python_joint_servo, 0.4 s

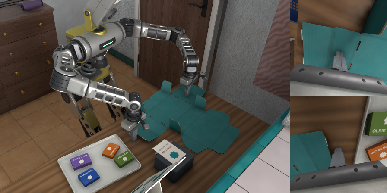R joints 108 42 -125 91 -76 68 -136, 487 -241 15, 0 0 -100, -3 -100 0, 0. L joints 80 40 -83 87 -98 90 -135, 501 200 15, 1 0 -100, -2 -100 0, 0. Torso joints 331. Base. Camera 1043 -920 928, -47 64 -61, 79 61 3
right.servo_j([1.888, 0.729, -2.174, 1.586, -1.326, 1.186, -2.377])
right.gripper.move(0.000)
left.servo_j([1.394, 0.691, -1.445, 1.518, -1.712, 1.570, -2.348])
left.gripper.move(0.000)
torso.move(0.331)
base.move(0.000, 0.000, 0.000)

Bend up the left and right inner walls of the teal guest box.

right.servo_j([1.880, 0.690, -2.160, 1.581, -1.320, 1.189, -2.344])
left.servo_j([1.387, 0.690, -1.449, 1.514, -1.715, 1.562, -2.351])
